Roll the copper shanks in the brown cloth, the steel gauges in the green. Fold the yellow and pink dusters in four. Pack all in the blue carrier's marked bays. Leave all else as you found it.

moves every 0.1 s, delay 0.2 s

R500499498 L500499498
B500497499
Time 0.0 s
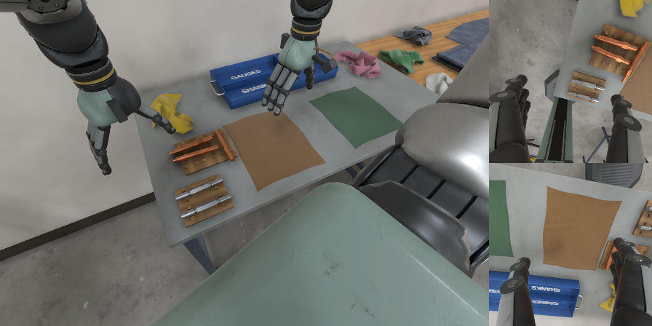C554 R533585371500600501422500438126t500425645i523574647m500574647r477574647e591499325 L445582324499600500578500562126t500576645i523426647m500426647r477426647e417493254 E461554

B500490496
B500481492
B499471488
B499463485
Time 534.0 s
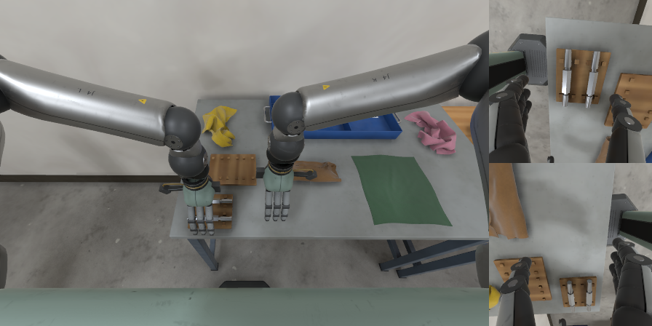C555 R524641324500600500499500400126t500426646i523572647m500572647r477572647e589538318 L473642314500600500501500600126t500574645i523428647m500428646r477428647e407541315 E500554

Rt500501500r500499500 Lt500498500m500501500r500499500
Rt500506502i500497501m500497501r500497501 L500500498t500495502i500503501m500502501r500502501
Rt500499499i500499500m500499500r500500499 Lt500500499i500501499m500501499r500501499
Rt500501500r500499500 Lt500499500i500501500m500501500r500500499
Rt500506502i500497501m500497501r500497501 Lt500494502i500502501m500503501r500502501
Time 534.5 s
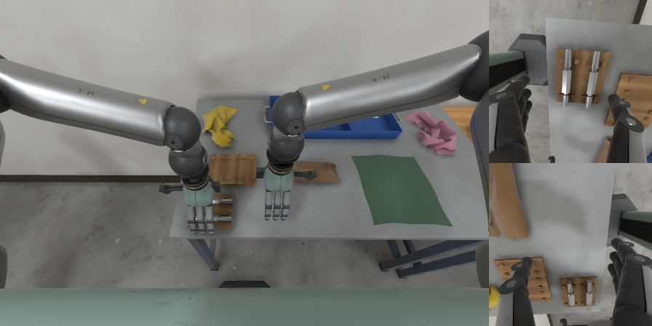C555 R524641324500600500499500400123t500429646i523570647m500570647r477570647e589538317 L473642314500600500501500600123t500570646i523430647m500429647r477428647e407541315 E500554

Rt500499499i500501499m500501499r500501500 Lt500501499i500500499m500501500r500501500
Rt500501500i500499500m500500499r500499500 Lt500500499i500501500
R499499499t500495498i500502499m500503499r500502499 Lt500504498i500498499m500498499r500498499
Rt500500498i500498499m500499499r500498499 Lt500499499i500502500m500501499r500501499
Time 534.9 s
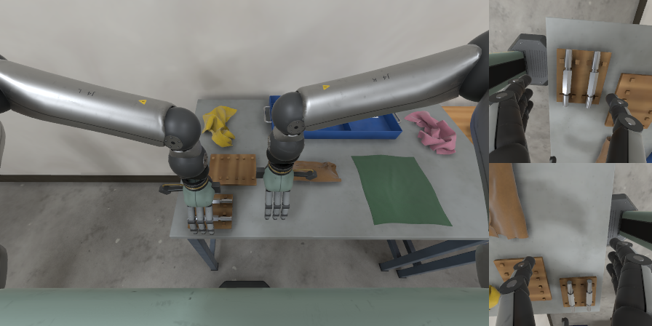C555 R524641324500600500499500400118t500432647i523568648m500568648r477568648e589538318 L473642314500600500501500600118t500567647i523432647m500432647r477431648e407541315 E500554

Rt500502499i500497500m500496500r500497500 L500500499t500496500i500504500m500504500r500504500
R499500500t500504499i500496500r500496500 L500501498r500504500
Rt500504500i500496500m500496500r500497500 Lt500496500i500504500m500505500r500504500
Rt500501500i500499500m500499500r500499500 L501500498i500504500m500504500r500504500
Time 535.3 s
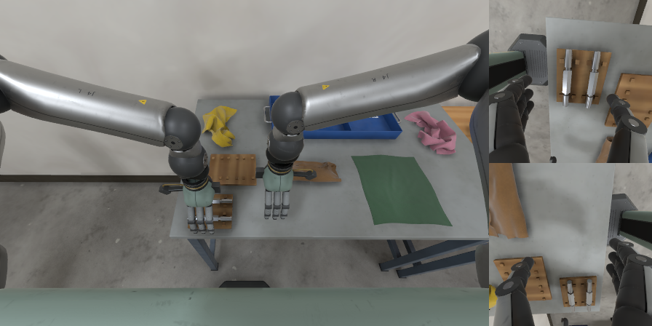C555 R523641324500600500499500400118t500431645i523567647m500567647r477566647e589538318 L473643314500600500501500600116t500568645i523434647m500434647r477433647e407541315 E500554

R499499499t500498500r500501500 L501500498i500504500m500504500r500504500
R499499500t500501500i500498500m500498500r500498500 L501501498t500496500i500504500m500504500r500504500
R499500500t500504500i500496500m500496500r500496500 L500501498t500498500i500504500m500504500r500504500
Rm500496500 L500501498t500496500i500504500m500504500r500504500
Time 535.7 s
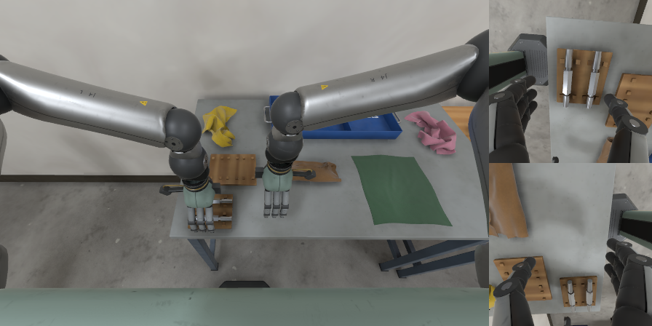C555 R523641324500600500499500400113t500433645i523564647m500564647r477564647e588538318 L474643314500600500501500600107t500564645i523439647m500439647r477438647e407542315 E500554

R499500499t500504500i500496500m500496500r500496500 L500501497500499500500t500493500i500504500m500504500r500504500
R499499500t500505500i500496500m500496500r500496500 L501502497t500490500i500504500m500504500r500506500
R498499500t500502500i500496500m500495500r500496500 Li500504500m500505500r500504500
R498499500500499500500t500504500i500496500m500495500r500496500 L500501498t500492500i500504500m500505500r500504500
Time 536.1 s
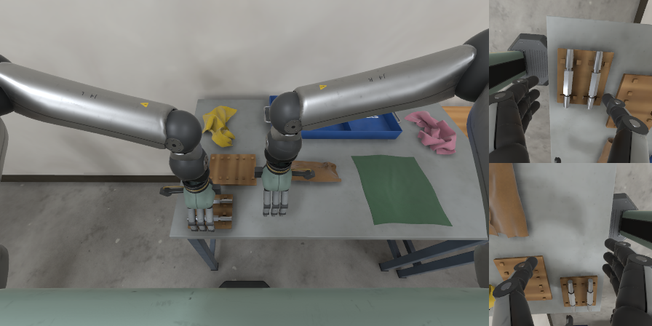C555 R522641324500600500499500400105t500437645i523560647m500560647r477560647e588538318 L474644313500600500501500600098t500560646i523444647m500444647r477442647e407542315 E500554

Ri500496500m500495500r500496500 L500502498i500504500m500505500r500504500
R499500500t500504499i500496500m500495500r500496500 L500502498t500494499i500504500m500505500r500506500
R499500500i500496500m500495500r500496500 L501502498i500504500m500505500
R498500499t500504500i500496500m500495500r500496500 L501502498t500494500i500505500m500505500r500504500
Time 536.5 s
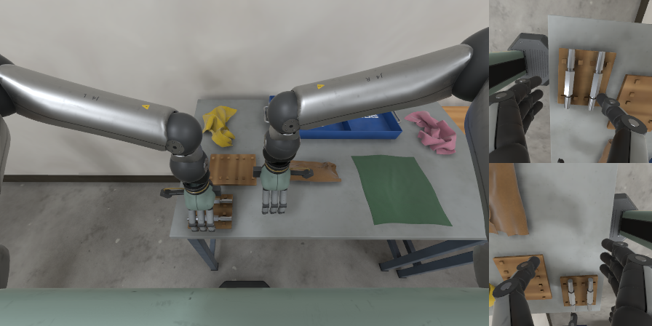C555 R522641325500600500500500400095t500441646i523555647m500555647r477556647e587538318 L474645313500600500500500600084t500551646i523448647m500449647r477447647e408543316 E500554

R498500500t500503500i500496500m500496500r500496500 L500502498t500496500i500505500m500505500r500505500
Rt500505500i500496500m500495500r500496500 L500502498t500499500i500505500m500505500
R499500500i500495500r500496500 L500502498t500497500i500505500m500505500r500505500
R498500500t500506500i500495500m500495500r500496500 L500503498t500498500i500505500m500505500r500505500
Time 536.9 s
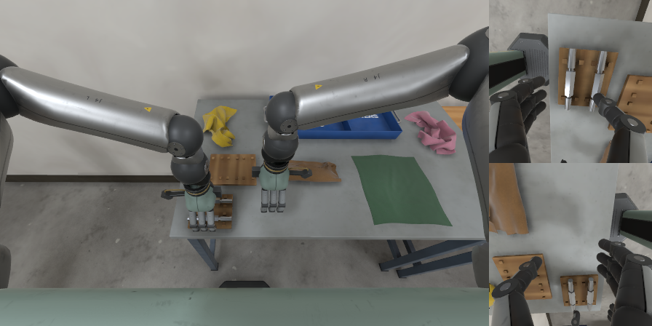C555 R521641325500600500500500400086t500445645i523551647m500549647r477551647e586538318 L474646312500600500500500600073t500545645i523453647m500455647r477453647e408544316 E500554

R498500500t500504500i500495500r500496500 L500503498t500496500i500505500m500505500r500505500
R498500499t500505500i500495500m500495500r500496500 L500503498t500496500i500505500m500505500r500505500
R498500499i500495500m500497500r500495500 L501503498t500496500i500505500m500505500r500505500
R498500500t500505500i500495500m500496500r500495500 L501503499t500494500i500505500m500505500r500505500
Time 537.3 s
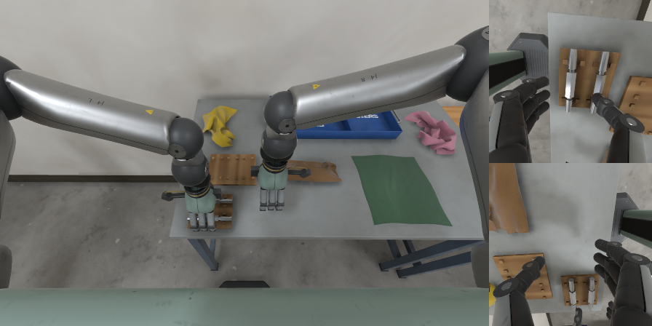C555 R520642326500600500500500400076t500450645i523545647m500544647r477546647e586538319 L474647312500600500500500600065t500543645i523459647m500460647r477459647e408545316 E500554

R498500500i500496500m500497500r500495500 L500502499i500505500m500505500r500505500
Rt500505500i500495500m500495500r500495500 L500503499500499501500t500495500i500505500m500505500r500505500
R498500499t500504500r500495500 L500505498t500495500i500505500m500505500r500505500
R497501500t500505500i500495500m500495500r500495500 L500507498t500495500i500505500m500505500r500505500
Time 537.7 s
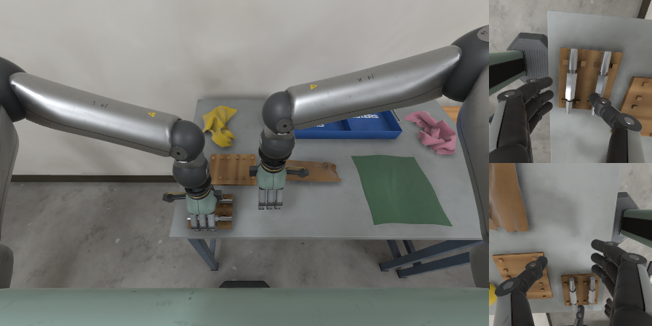C555 R519642326500600500500500400068t500454645i523540647m500540647r477541647e585539319 L474649312500600500500500600054t500538645i523465647m500466647r477464647e408546316 E500554

R497502500t500505500i500496500m500496500r500495500 L500510499t500495500i500505500m500504500r500505500
R497503500t500506500i500495500m500495500r500495500 L500512499t500495500i500505500m500504500r500506500
R496504500i500496500m500496500r500495500 L500513499t500494500i500504500
R496503500t500505500i500495500m500495500r500495500 L500513499t500496499i500502499r500502499
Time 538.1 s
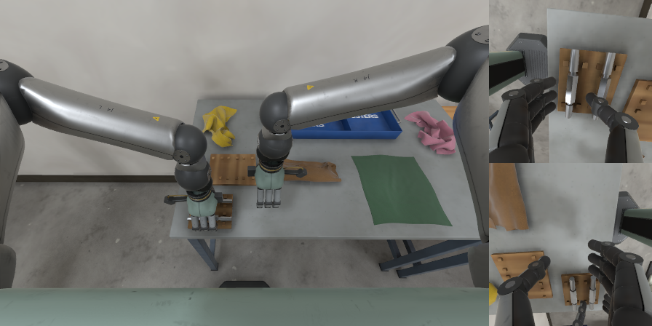C555 R518643326500600500500500400058t500459645i523535647m500535647r477536647e583539320 L474652312500600500500500600044t500533645i523470647m500471647r477470647e409549317 E500554

R497502500t500505500i500495500m500495500r500495500 L500510499t500499500i500501500r500501500
Rt500505500 L500505498t500497500i500503500m500502500r500502500
R500500499t500505500i500498500m500498500 L501502498t500495499i500502500m500503500r500503500
Rt500503499i500498499m500498499r500498499 Lt500499500i500501500m500501500r500501500
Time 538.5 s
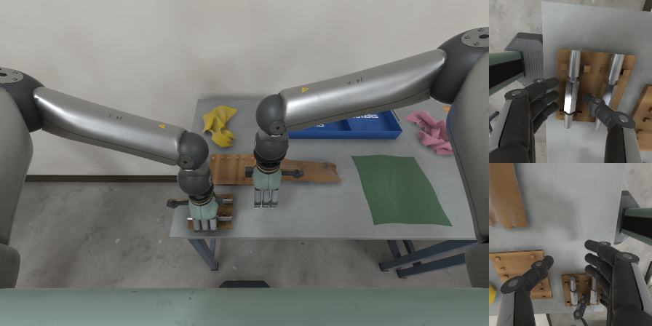C555 R517644327500600500500500400048t500464645i523530647m500530647r477530647e582541320 L474658312500600500500500600037t500528645i523474646m500474647r477474646e410553317 E500554

Rt500507498i500497499m500497499r500496499 Lt500499500
Rt500502500i500501500m500501500r500500499 Li500501500r500501500
Ri500501500m500501500r500501500 Lt500498500i500502500m500503500r500503500
Lt500497500m500502500r500502500
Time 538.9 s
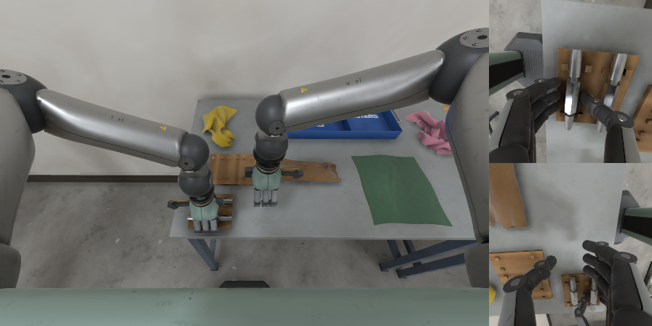C555 R517645327500600500500500400040t500469644i523527646m500527646r477527646e582541320 L474659311500600500500500600033t500526645i523475647m500476647r477476647e410553317 E500554

Lt500500501i500501500m500501500r500501500
Lt500499500m500501500r500501500
Lt500494498i500504499m500504499r500504499
L499499499t500497500i500502500m500502500r500502500
Lt500497500i500501500
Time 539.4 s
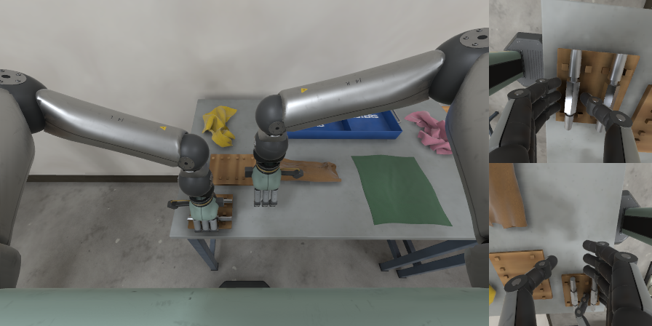C555 R517645327500600500500500400040t500470645i523528646m500528646r477527646e582541320 L474659311500600500500500600030t500525645i523477647m500477647r477478647e410553317 E500554

Lt500491497i500504499m500504499r500504499
Lt500499500i500501500m500502500r500501500
Lm500500501
Lt500496499i500501500m500502500r500502500
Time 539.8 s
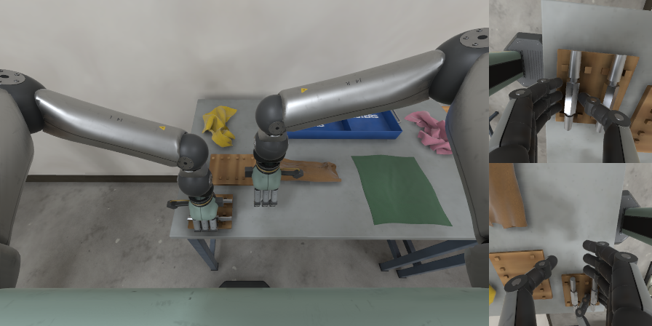C555 R517645327500600500500500400040t500470645i523528646m500528646r477527646e582541320 L474659311500600500500500600022t500520644i523479646m500480646r477480646e410553317 E500554

Lt500488495i500506498m500506498r500506498
L500500499t500481492i500510497m500511496r500511497
hold
Lt500483493
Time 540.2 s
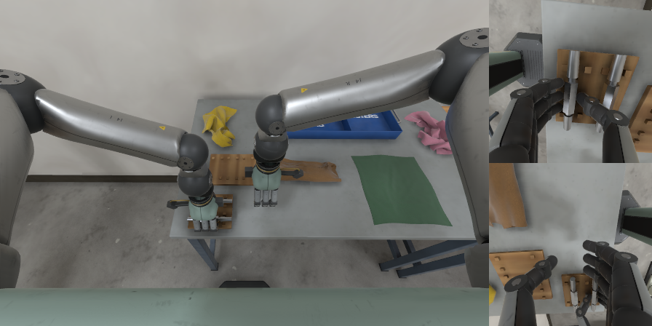C555 R517645327500600500500500400040t500470645i523528646m500528646r477527646e582541320 L474659311500600500500500600018t500518644i523482646m500482646r477482646e410553317 E500554

Lm500510497r500510497
hold
hold
L499499499501500500500
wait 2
R497499498 L501483499
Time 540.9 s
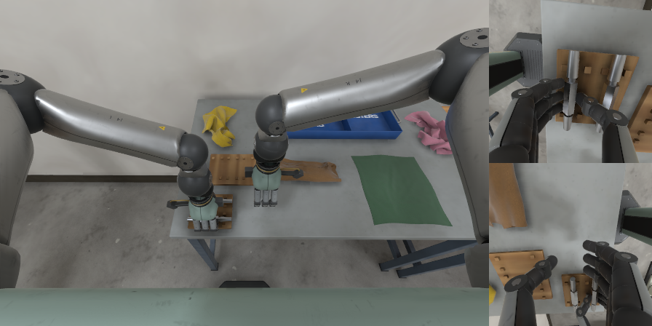C555 R517645327500600500500500400040t500470645i523528646m500528646r477527646e582541320 L474659311500600500500500600016t500516643i523483646m500483646r477482646e410553317 E500554

R494499498 L500468499499500500500e496477498
R489499498 L495469502e491476496
R483500498t500501500 L488477504
R476500499t500503499i500499500m500499500r500499500 L476484509
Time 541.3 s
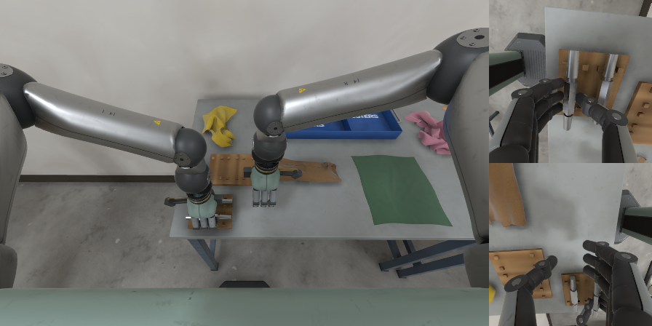C555 R515645326500600500500500400040t500470645i523528646m500528646r477527646e580541320 L473652311500600500500500600016t500516643i523482646m500482646r477482646e409548316 E500554

R471500499t500501500r500500501 L466487513
R467499499 L460490515
R465499498t500501500r500499500 L458492515
R464500498t500503499i500499500 L460493513
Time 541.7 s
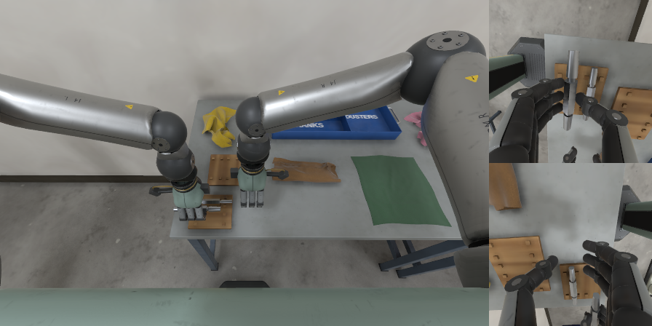C555 R505646327500600500500500400038t500471645i523527646m500527646r477527646e571543322 L464645315500600500500500600016t500516643i523482646m500482646r477482646e398543311 E500554

R463502498t500501500 L461494512
R461504499t500501500r500499500 L461495511e474497475
R459507499501500500500t500505499i500498500m500498500r500497499e457506495 L461496510e476497475
R467511499t500501500r500498500 L468497507i500509497r500511496e482499480
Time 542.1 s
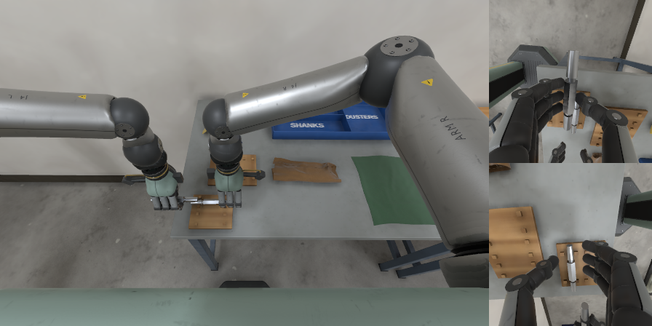C555 R490646326500600500500500400037t500473644i523526646m500527646r477527646e556545323 L446643322500600499500501600016t500516643i523482646m500482646r477482646e384542299 E500554

R478515499t500503500m500499500 L479497504e488500487
R491525499t500499501 L491497501e494500494
R498531499t500501500 Le499499499
R501521499t500505499i500497500m500497500r500497500 L501499500
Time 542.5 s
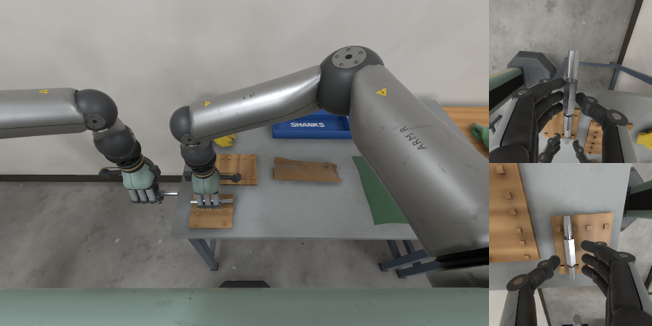C555 R476650327501600500500500400033t500475644i523525646m500525646r477525646e542547321 L432641325500600499500501600016t500516643i523483646m500482646r477482646e376540290 E500554

R501506499t500499500i500501500m500501500r500501500
Rt500499500i500500501m500499500r500500501
Rt500498501r500501501 L501498498
Rt500500501i500499500r500498500
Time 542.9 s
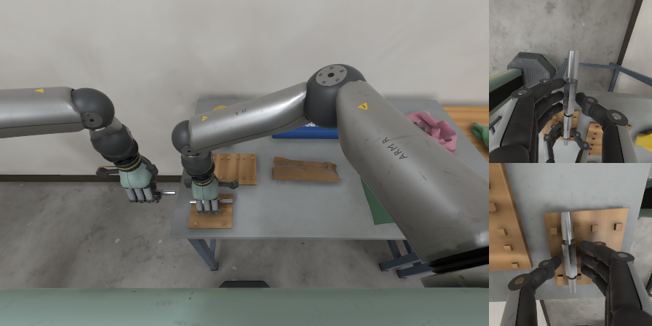C555 R474659326500600500500500400030t500477644i523523646m500524646r477523646e538553320 L431641326500600499500501600016t500516643i523483646m500482646r477482646e375540290 E500554

Rt500499501m500501501r500499500
Rt500505499i500497499m500498500r500496499
Rt500510497i500494499m500495499r500494498
Rt500501500i500499500m500499500r500498500
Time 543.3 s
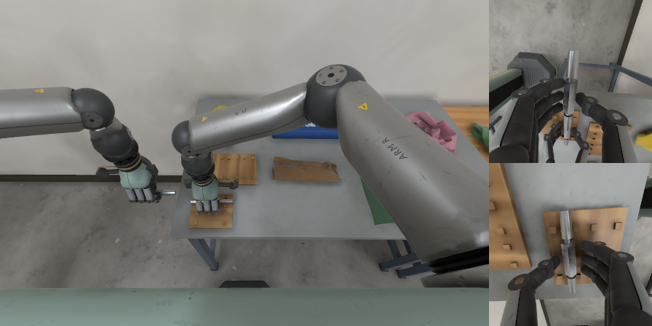C555 R474659327500600500500500400032t500475645i523524647m500525646r477523647e539553320 L431641326500600499500501600016t500516643i523483646m500482646r477482646e376540290 E500554

R501499499t500501501i500498501m500497501r500499501
Rt500501500i500500501m500500501r500500501
Rt500508498i500496499m500496499r500496499
Rt500513496i500493498m500493498r500493498
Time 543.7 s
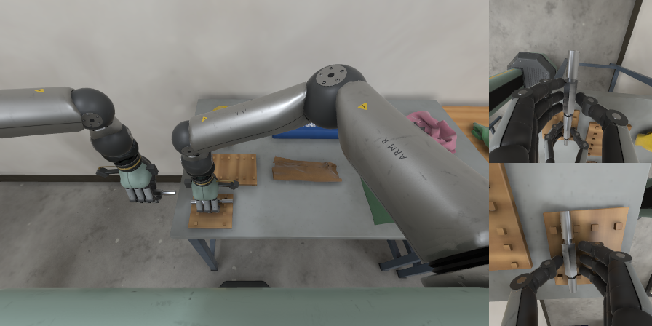C555 R474659327500600500500500400026t500479644i523521646m500522646r477520647e539553320 L431641326500600499500501600016t500516643i523483646m500482646r477482646e376540290 E500554

Rt500498501i500497500m500497500r500498500
Rt500501500i500498500r500498500
Rt500506498i500496499m500498500r500495499
Rt500514495i500493498m500494498r500493498
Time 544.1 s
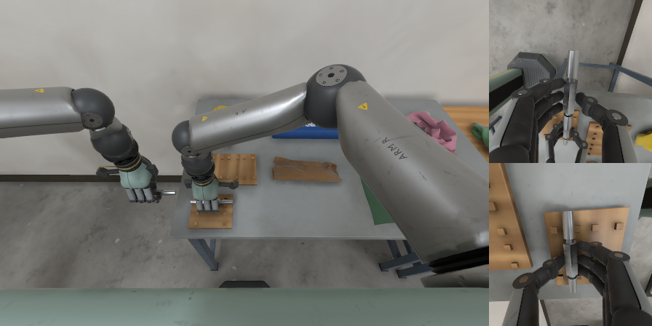C555 R474659327500600500500500400018t500483644i523519646m500518646r477518646e539553320 L431641326500600499500501600016t500516643i523483646m500482646r477482646e376540290 E500554

Rt500518492i500491497m500492497r500491497
Rt500518492i500490497m500492497
R501499499t500518492i500488496m500490497r500489496
hold
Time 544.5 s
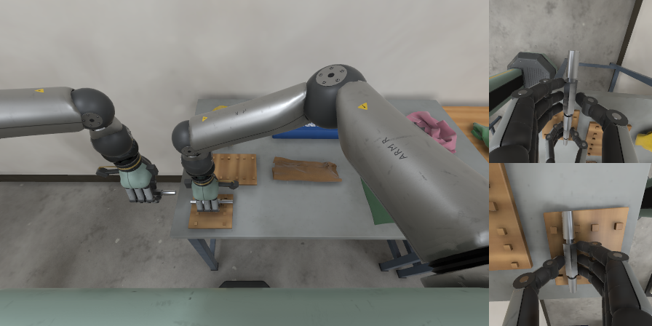C555 R474659327500600500500500400016t500483644i523518646m500518646r477517646e539553320 L431641326500600499500501600016t500516643i523483646m500482646r477482646e376540290 E500554

Rt500518492
Ri500489496 Lt500484494
hold
hold
hold
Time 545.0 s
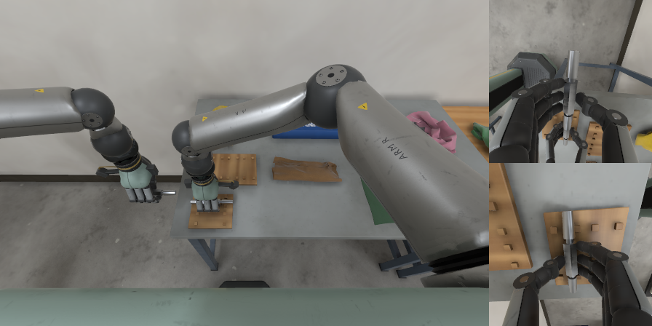C555 R474659327500600500500500400016t500484644i523517646m500517646r477517646e539553320 L431641326500600499500501600016t500516644i523483646m500483646r477483646e376540290 E500554

hold
R502498499
hold
R501499500500500501500
R501499499
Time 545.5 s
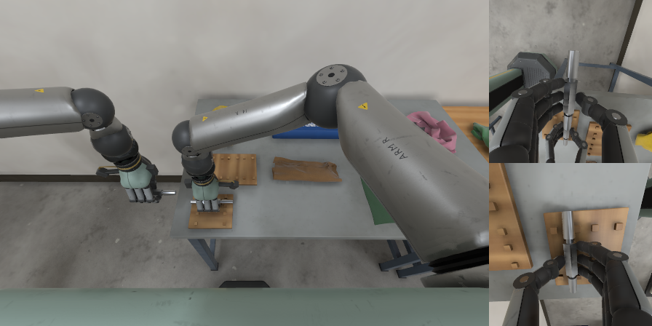C555 R474659327500600500500500400016t500484644i523517646m500517646r477517646e539553320 L431641326500600499500501600016t500516644i523483646m500483646r477483646e376540290 E500554

hold
R501496499
R501481499 L502498501501501499500
R503467499500499500500 L504498503
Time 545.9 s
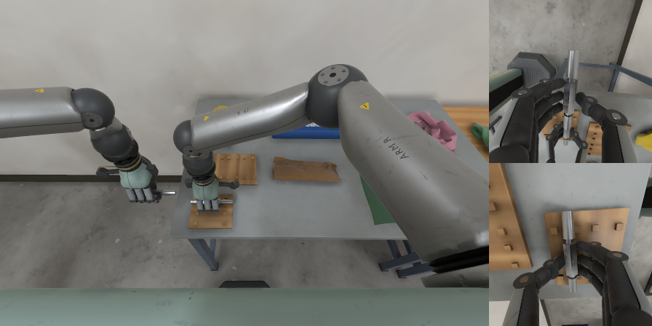C555 R474659327500600500500500400016t500484644i523517646m500517646r477517646e539553320 L431641326500600499500501600016t500516644i523483646m500483646r477483646e376540290 E500554

R509470501 L509498508
R517480505499500499500 L517499514
R531488513 L527500523
R543491518 L535500530
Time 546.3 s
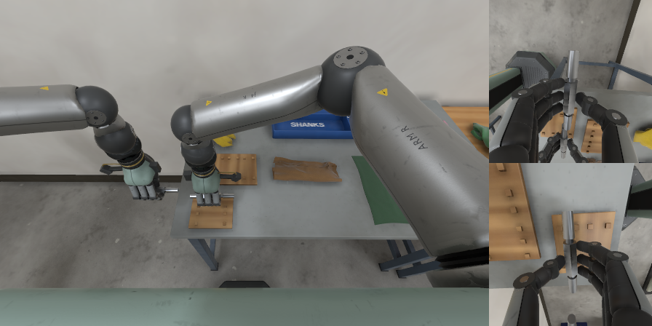C555 R477648328500600500501500400016t500484644i523517646m500517646r477517646e543547321 L434641329501600500501500600016t500516644i523483646m500483646r477483646e377540292 E500554

R548493520 L539500532
R547494519e539490501 L538500530e539499530
R538495514e529491499 L530499523
R525495509 L519498515
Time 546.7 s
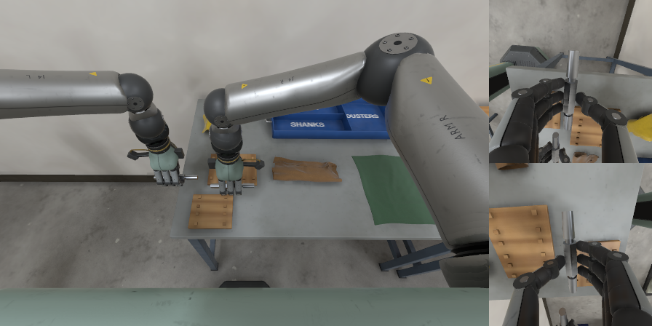C555 R494645335500600499501499400016t500484644i523517646m500517646r477517646e557543322 L448642342501600500501500600016t500516644i523483646m500483646r477483646e390540304 E500554

R511497504 L509498506
L502498501501500500500
R500499499
hold
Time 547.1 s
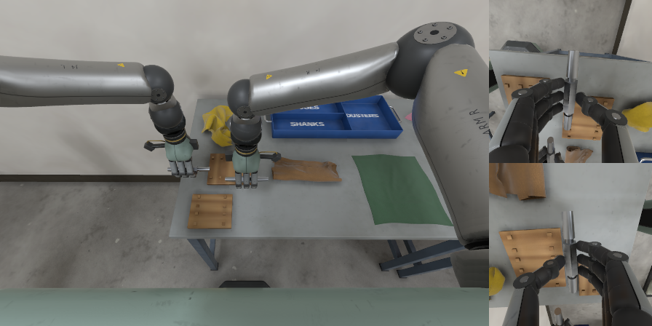C555 R503644339500600499501499400016t500484644i523517646m500517646r477517646e567540322 L455641348501600500500500600016t500516644i523483646m500483646r477483646e399539311 E500554

hold
B500496500
B501489500
B502481501
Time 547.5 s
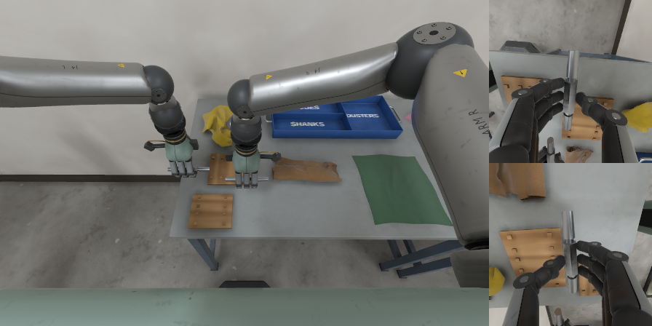C555 R504644339501600499501499400016t500484644i523517646m500517646r477517646e567540322 L455641348501600500501500600016t500516644i523483646m500483646r477483646e399539311 E500554

B503473501
L504498499 B503465500
B504458500
B504452500
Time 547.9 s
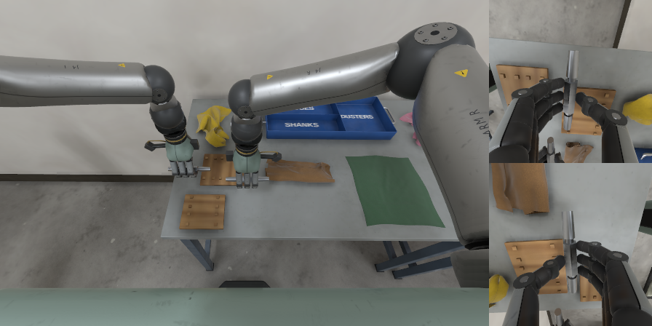C555 R504644340501600499501499400016t500484644i523517646m500517646r477517646e567540322 L456641348501600500501500600016t500516644i523483646m500483646r477483646e399539311 E500554

B505447501
R500498498 B505441501
B506438501
B506434500
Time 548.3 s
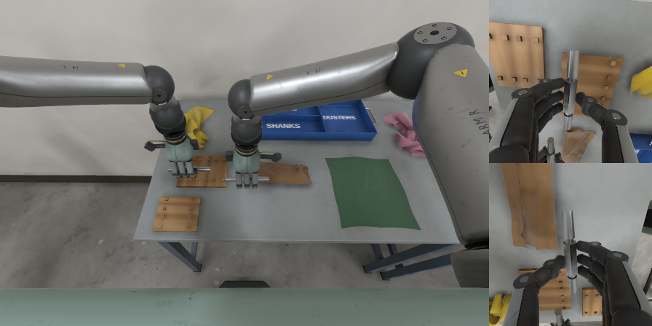C555 R504644339501600499501499400016t500484644i523517646m500517646r477517646e565540322 L456641348501600500501500600016t500516644i523483646m500483646r477483646e397539311 E500554

B506433500
B506431500
B507430501
B507429501
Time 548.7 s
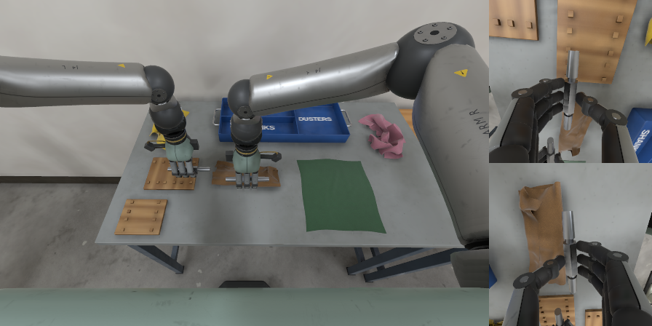C555 R504644339500600499501499400016t500484644i523517646m500517646r477517646e563540322 L455641348500600500501500600016t500516644i523483646m500483646r477483646e396539310 E500554

B506432501
B506434500
B506435500
B505440500
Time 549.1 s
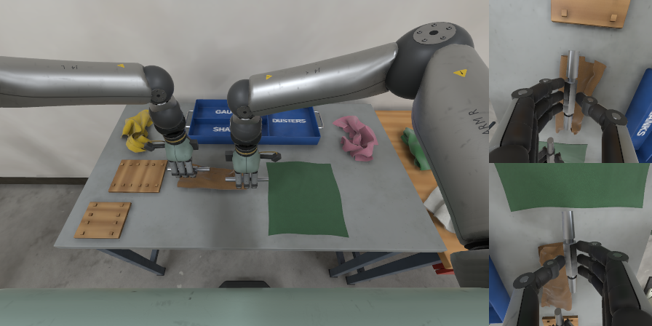C555 R503644339500600499501499400016t500484644i523517646m500517646r477517646e563540322 L455641348500600500501500600016t500516644i523483646m500483646r477483646e395540310 E500554

B505445501
B505449501
B504456501
B503463500
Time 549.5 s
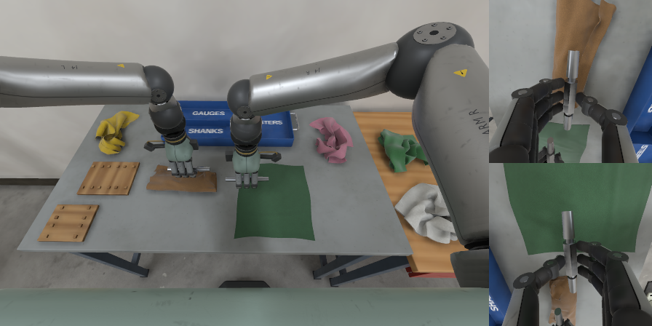C555 R503644339500600499501499400016t500484644i523517646m500517646r477517646e564540322 L455641348500600500500500600016t500516644i523483646m500483646r477483646e396540310 E500554

B503470500
B502478500
B501486500
B500494500
